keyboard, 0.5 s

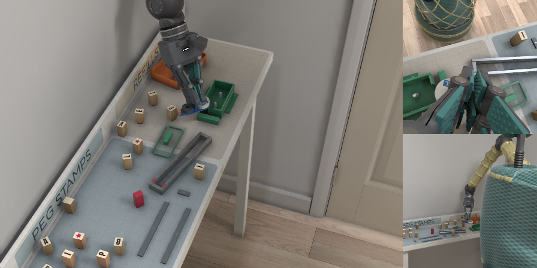R -15 969 1080, 29 86 -42, -82 -1 -58, 4. Camera 1068, 0 71 70, 100 0 0

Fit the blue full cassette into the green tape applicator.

> d30 w39 q20 x4
